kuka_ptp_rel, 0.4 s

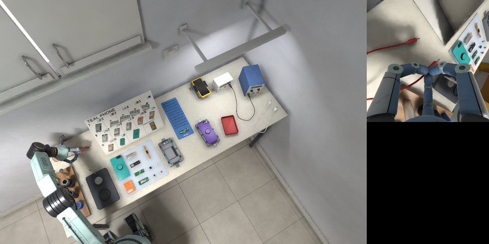R joints 0 41 60 148 -82 -1, 570 -127 99, -18 -52 -83, -96 -10 27, 4, tips 0 -8 133, 9 5 130, -10 7 132. Torso joints 157. Base. Camera -134 -368 1596, 29 -24 -92, -62 -79 1

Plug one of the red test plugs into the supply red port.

PTP_REL {A1 -1.58, A2 -7.64, A3 0.88, A4 -2.78, A5 -1.11, A6 -10.88}
GRIP(0.0)
